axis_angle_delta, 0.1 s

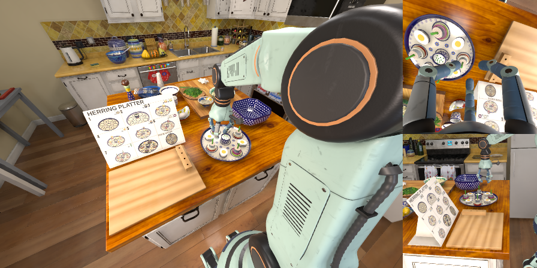R 401 -103 201, 0 0 -100, 28 96 0, 39, tips 0 -28 146, 24 14 146, -24 14 147. Base. Camera 45 172 616, 64 -33 -70, -47 -89 0

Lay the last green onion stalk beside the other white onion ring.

position: -2.3 0.6 1.2; rotation: 0.27 0.96 0.02 0.5; gripper: 4.0; thumb: 0.0 0.0 0.0; index: 0.0 0.0 0.0; middle: 0.0 0.0 0.0
base: 0.0 0.0 0.0
